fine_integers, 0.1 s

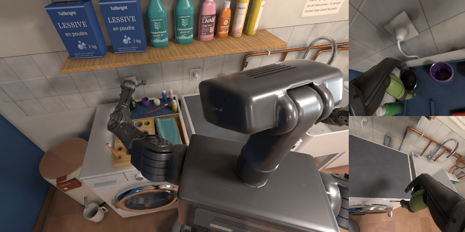R 426 -285 213, 0 17 -98, 100 1 1, 13, tips 15 27 125, 15 67 126, 6 44 74, -9 40 66, -21 39 60. L 565 636 67, -1 0 -100, -62 -79 0, 61, tips 15 -10 125, 24 -85 126, 7 -86 125, -10 -41 58, -21 -40 52. Base. Camera -166 101 788, 67 21 -72, 26 -96 -5
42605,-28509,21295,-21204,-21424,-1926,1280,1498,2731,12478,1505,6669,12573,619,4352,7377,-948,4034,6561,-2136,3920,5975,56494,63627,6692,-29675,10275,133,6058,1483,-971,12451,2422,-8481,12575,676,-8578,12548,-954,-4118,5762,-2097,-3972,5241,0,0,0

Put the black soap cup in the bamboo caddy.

42617,-28534,21277,-21205,-21421,-1937,1237,1513,2737,12479,1490,6632,12568,578,4306,7350,-950,4048,6559,-2081,3923,5918,55822,62949,8242,-29495,10792,142,4561,1603,-2751,12321,2347,-7603,12553,656,-7564,12418,-1006,-4166,5664,-2098,-4071,5160,-6,-11,-1
